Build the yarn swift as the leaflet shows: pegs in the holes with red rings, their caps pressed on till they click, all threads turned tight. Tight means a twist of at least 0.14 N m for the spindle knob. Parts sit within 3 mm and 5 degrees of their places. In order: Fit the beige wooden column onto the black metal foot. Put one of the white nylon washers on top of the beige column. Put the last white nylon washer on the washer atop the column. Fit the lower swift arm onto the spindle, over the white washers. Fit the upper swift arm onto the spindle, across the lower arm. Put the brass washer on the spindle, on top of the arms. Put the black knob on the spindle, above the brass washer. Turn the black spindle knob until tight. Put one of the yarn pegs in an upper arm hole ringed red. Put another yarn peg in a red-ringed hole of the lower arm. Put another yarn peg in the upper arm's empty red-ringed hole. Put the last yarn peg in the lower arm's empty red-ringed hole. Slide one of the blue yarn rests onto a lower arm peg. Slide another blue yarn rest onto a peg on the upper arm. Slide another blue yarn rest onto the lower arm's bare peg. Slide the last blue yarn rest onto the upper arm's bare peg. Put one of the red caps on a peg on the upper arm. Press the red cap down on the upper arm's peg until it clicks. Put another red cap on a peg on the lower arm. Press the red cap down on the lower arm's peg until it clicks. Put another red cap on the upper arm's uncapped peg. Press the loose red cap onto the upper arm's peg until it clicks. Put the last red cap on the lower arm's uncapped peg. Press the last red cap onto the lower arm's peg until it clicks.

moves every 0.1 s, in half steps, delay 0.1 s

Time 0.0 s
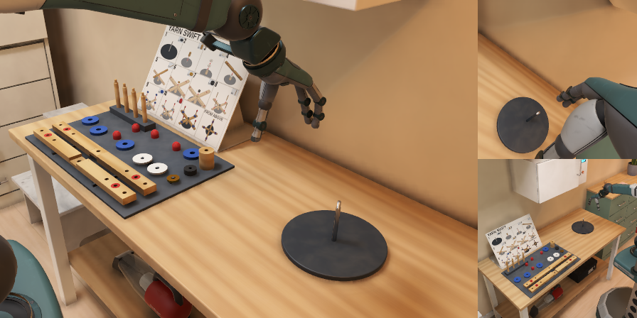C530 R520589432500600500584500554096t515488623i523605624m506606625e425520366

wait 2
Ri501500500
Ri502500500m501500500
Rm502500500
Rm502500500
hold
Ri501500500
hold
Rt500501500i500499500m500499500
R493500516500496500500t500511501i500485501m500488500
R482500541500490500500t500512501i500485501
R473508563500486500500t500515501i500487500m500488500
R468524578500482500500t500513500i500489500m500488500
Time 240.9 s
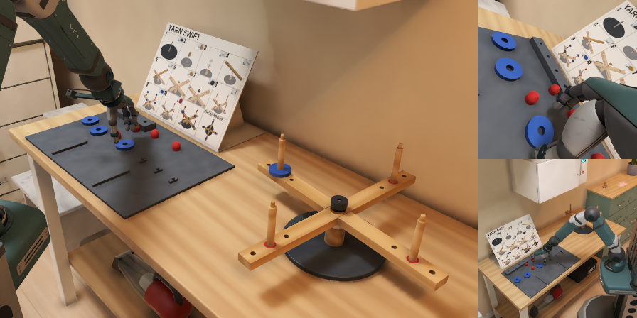C530 R422652550500600500530500595062t515508624i524585626m507585626e398534463

R500532500
R500526500
R500514500
hold
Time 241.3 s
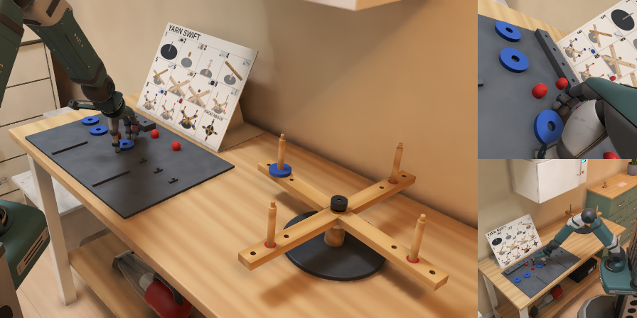C530 R422658550500600500530500595062t515508624i524585626m507585626e399538467

hold
Rt500505500i499495500m500495500
hold
Rt500505500
Rt500504500i500495500m500495500
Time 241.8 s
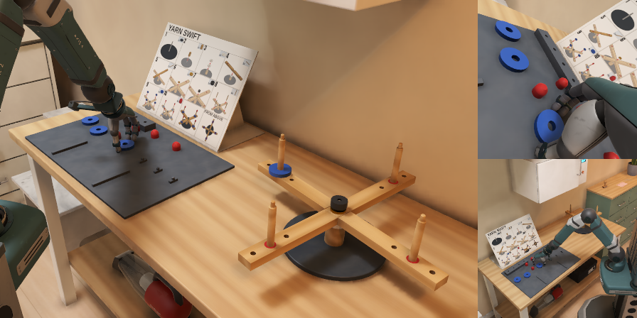C530 R422659550500600500530500595055t515512624i523581626m507583625e399538468

Rt500504500i500495500m500495500
Rt500504500i500495500m500495500
Rt500504500i500495500m500495500
Rt500499500i500499500m500495500
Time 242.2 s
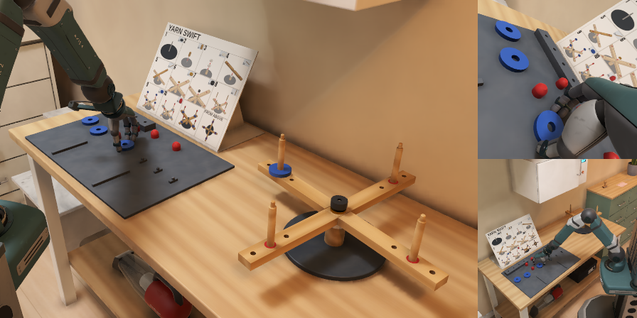C530 R422659550500600500530500595048t515515625i524577626m507580626e400538468

Rm500495500
Rm500495500
Rm500494500
hold
Rm500497500
Rt500505500i500497500m500498499
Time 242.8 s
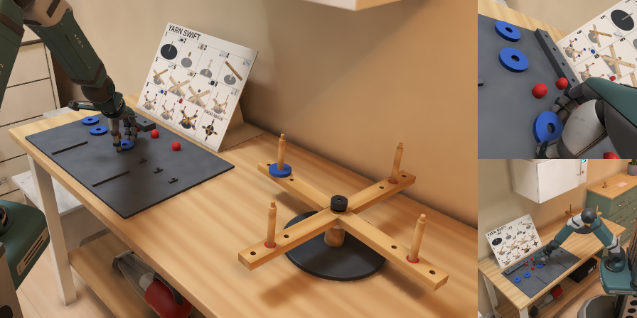C530 R422658550500600500530500595046t515514625i524576626m507574626e399538468

Rt500509499i500496499m500497498
hold
R502492496i500496499m499496499
R505476490500502500500
R519462475500506500500
R536458452500510500500m500495499
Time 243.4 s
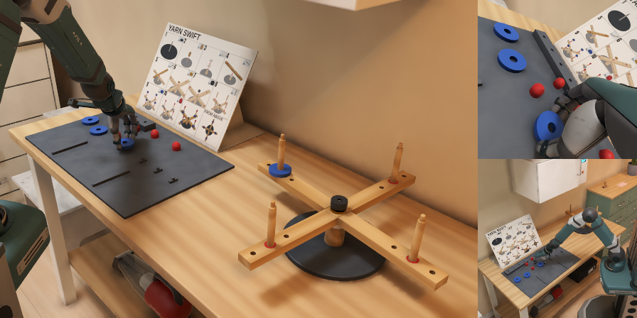C530 R422655548500600500531500595044t515515624i524575625m506574625e399537466

R549460433500514500500
R556464423500518500500
R560466419500520500500
R562468419498520500500
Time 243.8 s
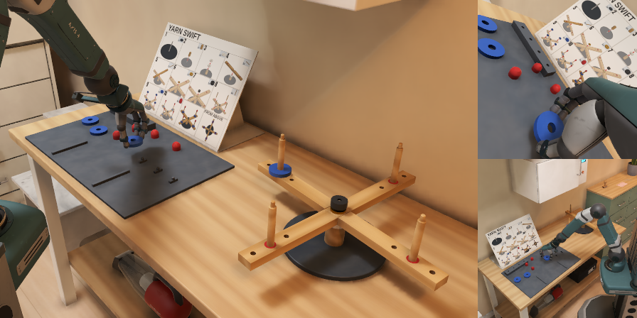C530 R433647534500600501542499591044t515515624i524575625m506574625e400530454

R564468417498520500500
R566468414498522500500
R565468412498524500500
R566468414500524500500
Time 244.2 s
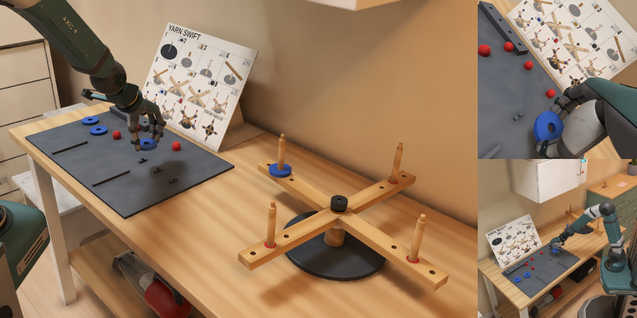C530 R444641518500600500554500584044t515515624i524575625m506574625e399524441

R566468414500524498500
R565468412498526500500
R567468412498526500500
R567468412498526500500
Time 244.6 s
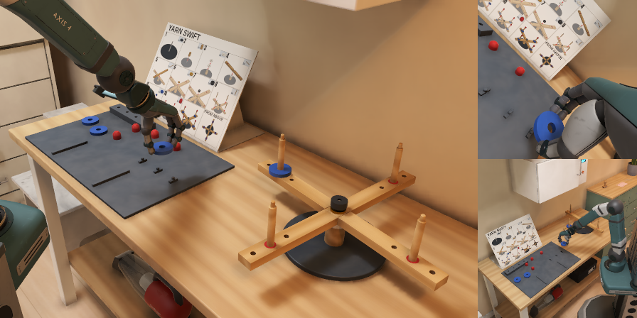C530 R458633498499600500571500571044t515515624i524575625m506574625e395521430

R567466410498526500500
R567466410498528498500
R567466410500528498500
R565468410498528498500
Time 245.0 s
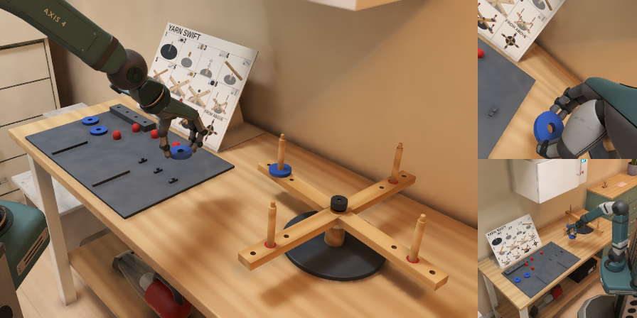C530 R471626481500600500583500555044t515515624i524575625m506574625e391520423

R565468410498526500500
R565468408498526500500
R565466408498526498500
R565466408500526498500
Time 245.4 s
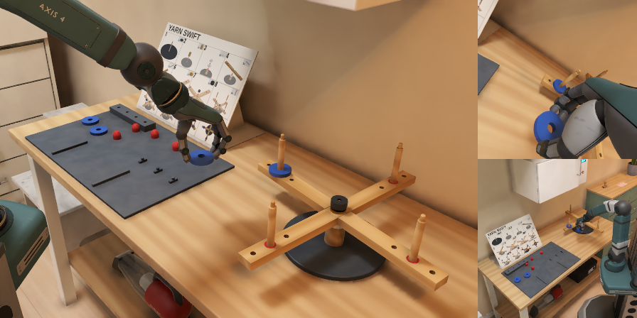C530 R484619463499600500593501538044t515515624i524575625m506574625e390520420

R565466408498526500500
R565468408498524500500
R563468409498524498500
R561468409498522498500
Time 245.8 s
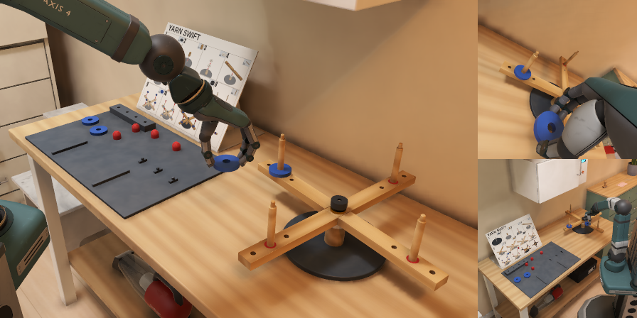C530 R497612445499600500598501520044t515515624i524575625m506574625e392520419

R561468411498520498500
R560470415498520500500
R554478421500518500500
R545490434500514498500
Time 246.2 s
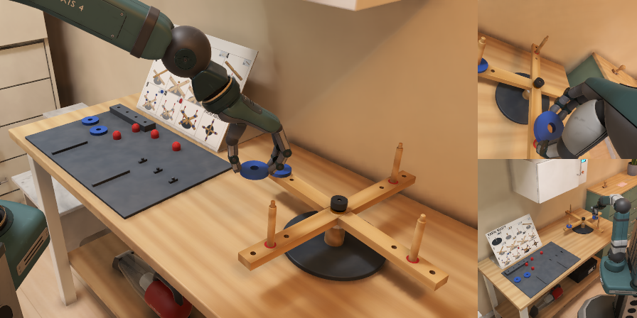C530 R509606428499600500600501505044t515515624i524575625m506574625e398521418

R532498452498508498500
hold
R504502492500502500500
R500500496
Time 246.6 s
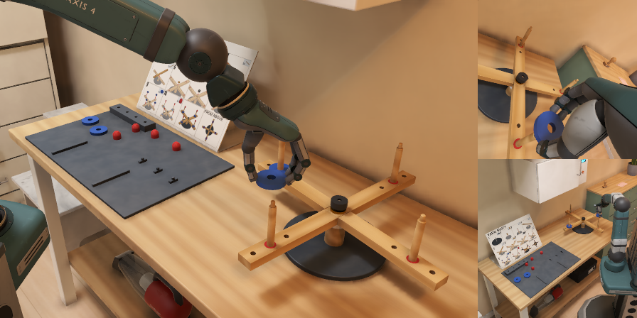C530 R515605420500600500600500500044t515515624i524575625m506574625e403522417

hold
hold
R502516498
R506534496500502498500
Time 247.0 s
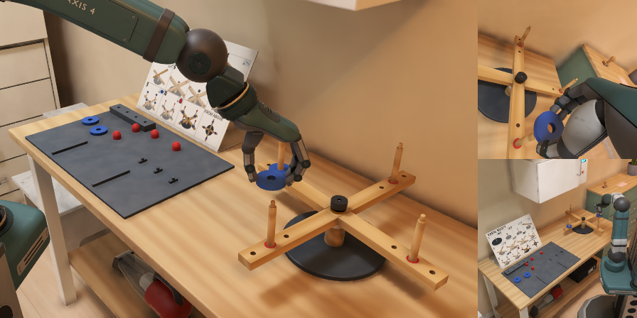C530 R515605420500600500600500499044t515515624i524575625m506574625e403522417

R506538496
R504530498
R502522500
R500518500
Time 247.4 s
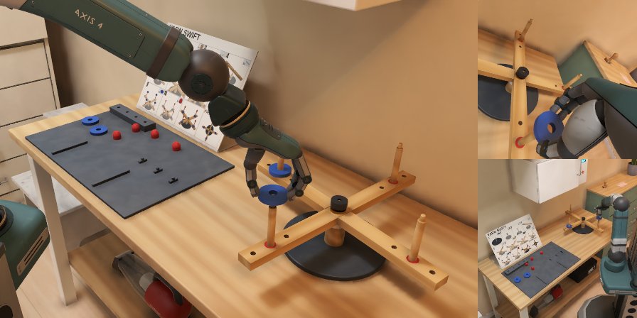C530 R516613419501600500600499498044t515515624i524575625m506574625e406523417

R498516500
R500514500
R500514500
R500516500
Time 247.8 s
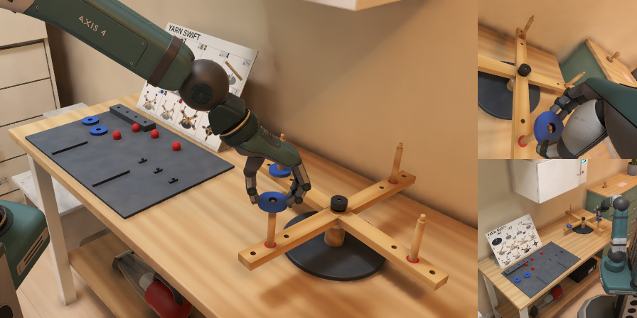C530 R516616419501600500600499498044t515515624i524575625m506574625e408523417

R500514500
R500514500
hold
hold
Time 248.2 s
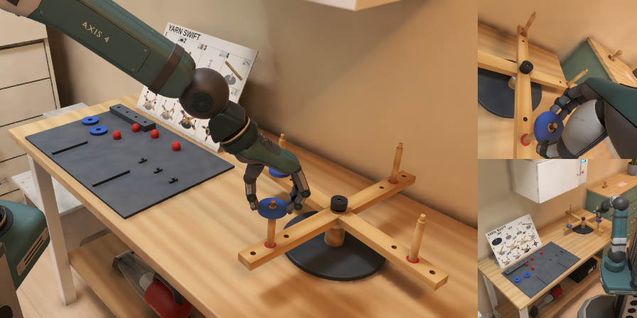C530 R516619419501600500600499498044t515515624i524575625m506574625e409524417

hold
R500518502
R500538502
R500550500
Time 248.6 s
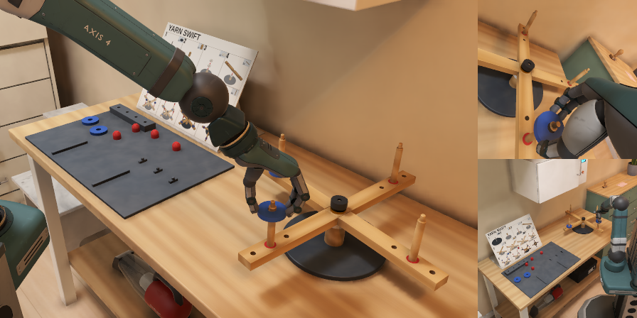C530 R516622419501600500600499498044t515515624i524575625m506574625e410524417

R500552500
R500552500
R500546500
R500538500
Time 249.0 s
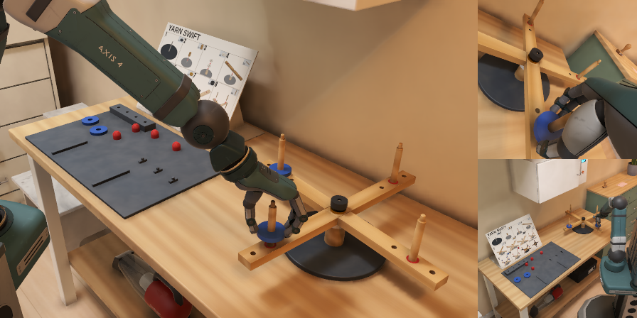C530 R516633419500600500600500498044t515515624i524575625m506574625e416526417

R500528500
R500514500
hold
hold
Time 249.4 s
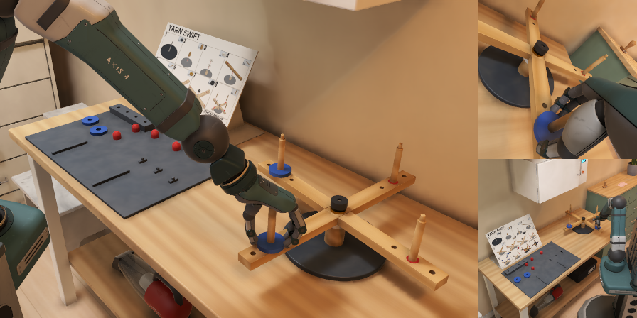C530 R516638419501600500600499498044t515515624i524575625m506574625e420528417

hold
R493500510500498500500
R483500523500496500500
R480500531500494500500
R480500535500492500500
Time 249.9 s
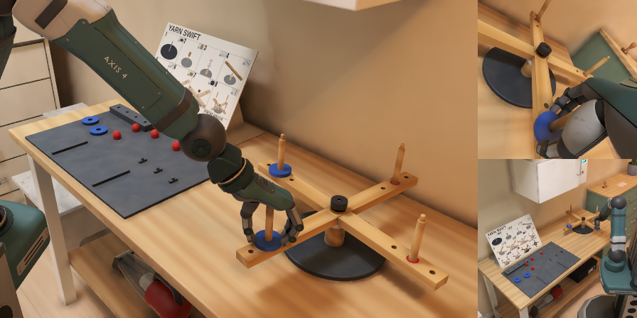C530 R514638421501600500600499500044t515515624i524575625m506574625e419527417

R480500541500490500500
R480500545500490502500
R483498551500490502500
R485500555500488500500
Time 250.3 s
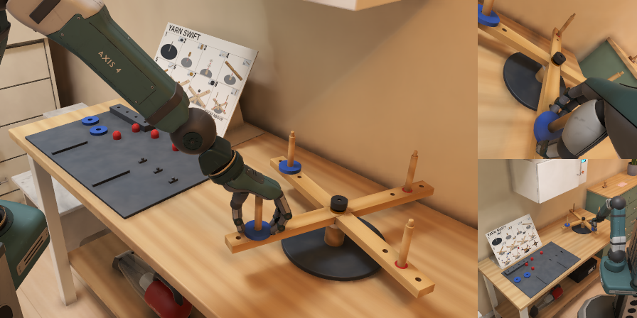C530 R510638429500600500600500507044t515515624i524575625m506574625e416526419

R487500557500488500500
R489500559500488500500
R495500562502486500500
R499500564500486500500
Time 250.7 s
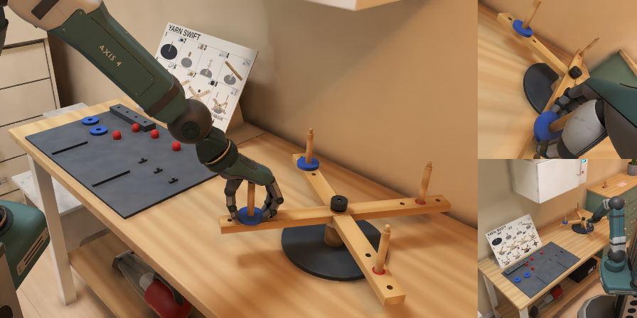C530 R507638441500600500599500516044t515515624i524575625m506574625e415526422

R503500564500488500500
R505500562502488500500
R511500561502488500500
R515500559500488500500
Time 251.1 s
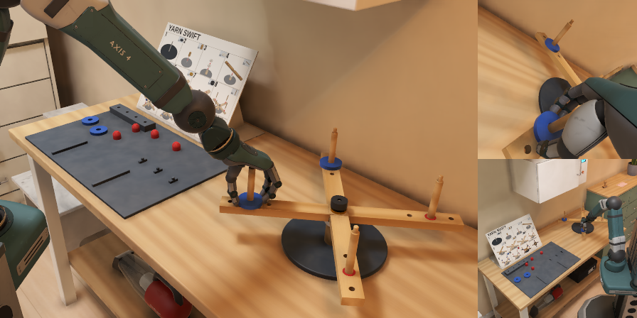C530 R508638454500600500597500525044t515515624i524574625m506573625e417527426

R517500557500490500500
R521500553502492500500
R523500549502494500500
R524498545500494500500
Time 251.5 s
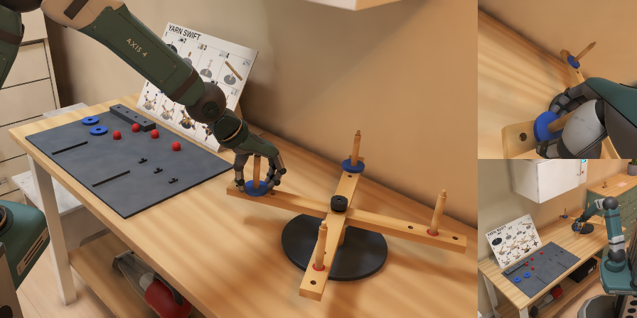C530 R512638465500600500595500532044t515515624i524574625m506573625e421530430

R524500541500494500500
R524500537500494498500
R524500531
R521498525502498500500
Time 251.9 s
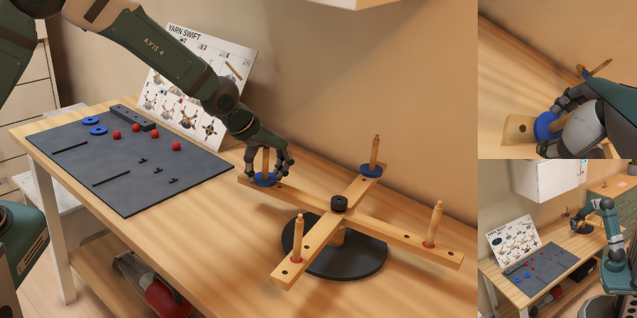C530 R517638474500600500593500537044t515515624i524574625m506573625e426533434

R513500515
hold
hold
hold
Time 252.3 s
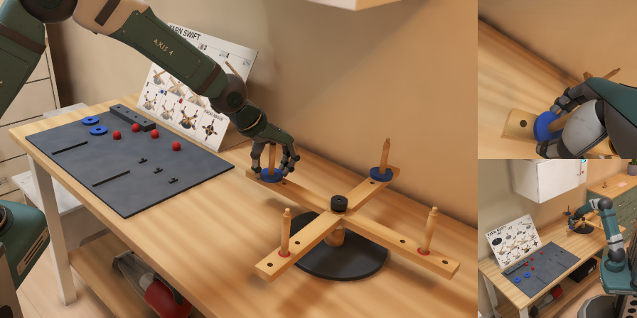C530 R520638478500600501593500537044t515515624i524574625m506573625e428535436

Rt500506500i499498500m501497500
Rt500502500i500499500m500499500
Rt500499500i500501500m500501500
Rt500497500i500503500m499503500
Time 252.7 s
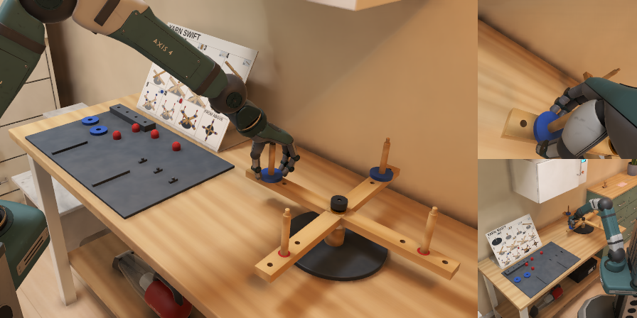C530 R520638478500600501593500537045t515514624i524575625m506574626e428535436

R500498500t500495500i500505500m500505500
Rt500492500i500509500m500511500
Rt500496500
hold
Rm500502500
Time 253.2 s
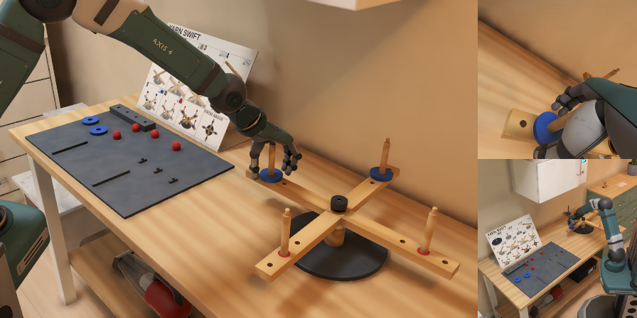C530 R520638478500600501593500537061t515507624i524583625m506584626e428534436

hold
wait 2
R500496500
R500476500
R500452498
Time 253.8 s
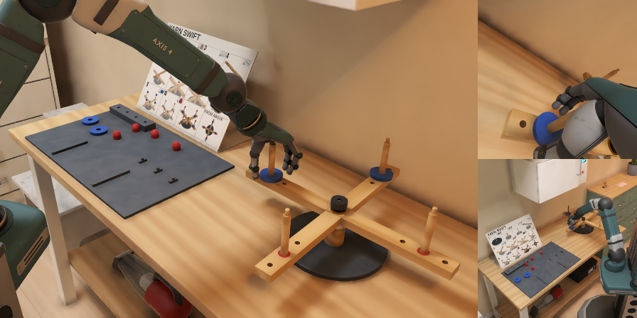C530 R520637478500600501593500537062t515508624i524585625m506586626e428534435

R500426498
R500408500
R496398502500498500500
R488404509500496500500
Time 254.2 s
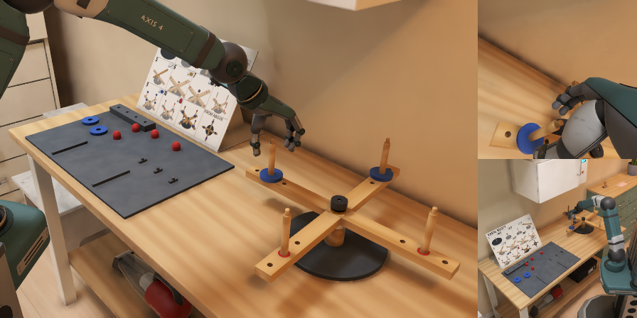C530 R520620478500600501593500537062t515508624i524585625m506586626e422530433

R462442530500492500500
R433486554500484500500
R417514564500480500500
R415522567500480502500
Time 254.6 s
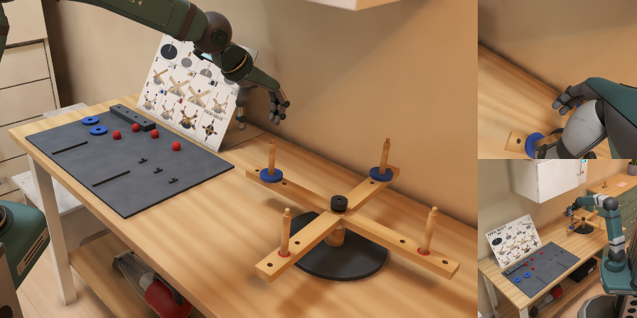C530 R512610484501600501590499543062t515508624i524585625m506586626e413526431

R415524567500480502500
R413524569500480502500
R413526569500478500500
R413526569500478500500
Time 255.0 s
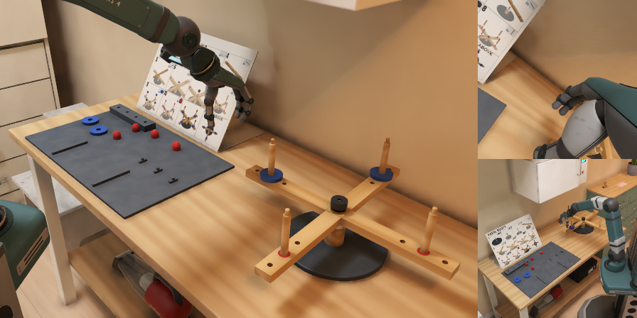C530 R492616499500600500581500558062t515508624i524585625m506586626e406524433

R414526571500478502500
R412526571500478502500
R412526569500478502500
R413524569502478500500
